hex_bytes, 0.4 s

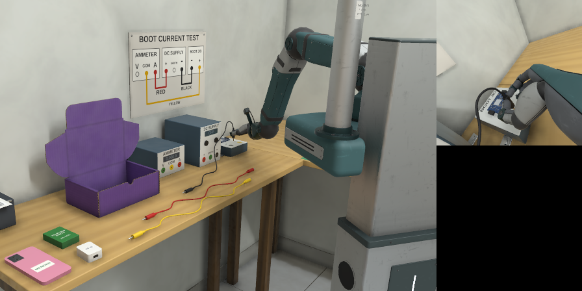R 73 455 1713, -81 40 43, 48 3 87, 2, tips 18 31 107, 19 54 108, 6 43 68. Base. Camera 544, 1 28 96, 100 -3 0

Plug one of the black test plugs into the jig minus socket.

7AA7E388180C810824FE5800800800800800800800800800800800800
